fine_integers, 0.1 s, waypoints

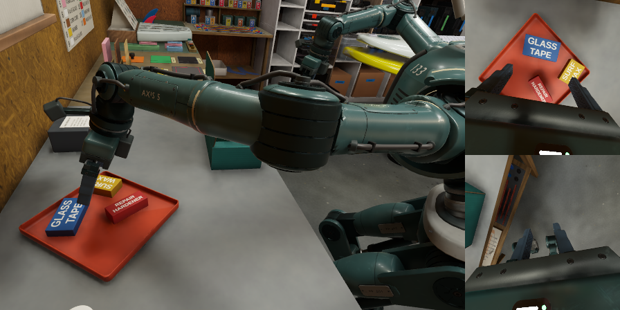R 435 -157 150, 17 3 -98, 0 -100 -3, 40. L 549 561 106, 26 25 -93, 68 -73 -1, 107. Base. Camera 101 758 460, 46 -70 -54, -80 -59 9
43534,-15741,14975,-31033,32,-2704,3988,54900,56073,10563,-27510,-10841,-5035,10654,0,0,0

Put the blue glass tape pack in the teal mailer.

43548,-15740,14954,-31031,35,-2688,3988,58418,59566,7414,-27389,-10679,-5414,10654,-30,26,-7
